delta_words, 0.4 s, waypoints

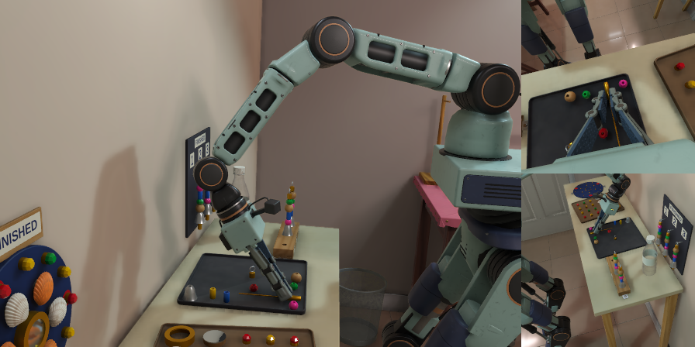R 62 471 942, 54 84 -6, -10 0 -99, 9. Base. Camera 499, 1 24 97, 100 -4 0

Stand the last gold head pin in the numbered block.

R up 16 away 1 tipleft 1 close 9 B500500500
